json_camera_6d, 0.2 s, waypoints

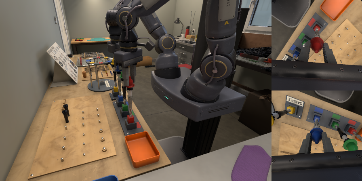R -88 -123 753, 0 89 45, 68 33 -66, 25. L -24 -38 584, 1 89 45, -61 36 -70, 30. Base. Camera 1230, 0 -89 -45
{"right": {"position": [-0.088, -0.123, 0.753], "rotation": [0.737, -0.304, 0.603, 0.675, 0.331, -0.659], "gripper": 0.025}, "left": {"position": [-0.024, -0.038, 0.584], "rotation": [0.792, 0.271, -0.548, -0.611, 0.362, -0.704], "gripper": 0.030}, "base": [0.000, 0.000, 0.000]}

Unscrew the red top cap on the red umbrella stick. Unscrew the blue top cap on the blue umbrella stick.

{"right": {"position": [-0.088, -0.123, 0.753], "rotation": [0.665, -0.337, 0.666, 0.747, 0.297, -0.595], "gripper": 0.034}, "left": {"position": [-0.025, -0.038, 0.584], "rotation": [0.852, 0.232, -0.469, -0.524, 0.387, -0.759], "gripper": 0.034}, "base": [0.001, 0.000, 0.000]}
